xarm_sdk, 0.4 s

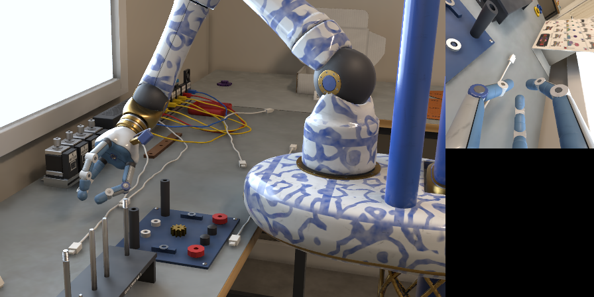R 497 173 72, 15 84 -52, 90 10 42, 26, tips 0 -21 147, 18 11 146, -18 11 147. Base. Camera -47 1205 527, 26 -92 -31, -96 -28 2
arm.set_servo_cartesian([497.4, 173.1, 71.9, 141.0, -47.6, 127.2])
arm.set_gripper_position(154)
arm.move_thumb(0.0, -20.6, 146.5)
arm.move_index(17.8, 10.5, 146.3)
arm.move_middle(-18.4, 10.8, 146.7)
base.move(0.0, 0.0, 0.0)

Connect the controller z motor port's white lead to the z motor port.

arm.set_servo_cartesian([482.7, 240.0, 45.5, 144.1, -45.4, 138.6])
arm.set_gripper_position(156)
arm.move_thumb(0.0, -19.9, 146.4)
arm.move_index(17.8, 10.0, 146.1)
arm.move_middle(-17.6, 10.3, 146.8)
